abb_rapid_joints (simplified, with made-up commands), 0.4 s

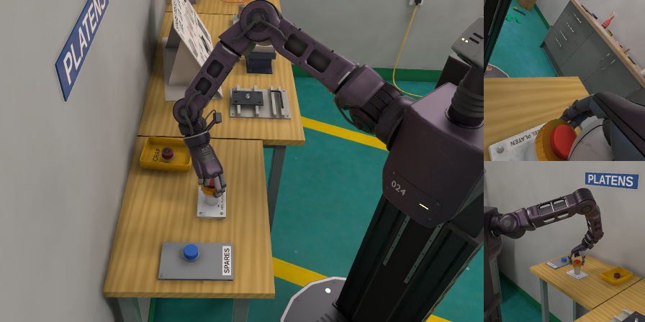R joints -30 115 -20 95 -12 51 55, 328 -394 925, 0 0 -100, 13 99 0, 48, tips 13 9 104, 20 70 105, 5 69 105, -9 36 47, -18 35 43. Torso joints 692. Base. Camera 794 210 1758, -49 -52 -70, -77 64 6
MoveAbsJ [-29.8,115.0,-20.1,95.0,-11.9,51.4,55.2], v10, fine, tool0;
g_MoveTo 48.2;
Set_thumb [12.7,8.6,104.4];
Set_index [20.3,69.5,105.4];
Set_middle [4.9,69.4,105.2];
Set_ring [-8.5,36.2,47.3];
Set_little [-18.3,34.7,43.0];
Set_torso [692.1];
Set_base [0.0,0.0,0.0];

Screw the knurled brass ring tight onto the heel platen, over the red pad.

MoveAbsJ [-3.9,115.6,-47.3,114.7,11.5,13.1,70.2], v300, fine, tool0;
g_MoveTo 34.2;
Set_thumb [13.7,24.3,102.5];
Set_index [18.4,60.1,104.3];
Set_middle [4.9,63.1,104.2];
Set_ring [-8.7,36.4,47.3];
Set_little [-17.6,34.1,43.6];
Set_base [-0.1,0.0,0.0];
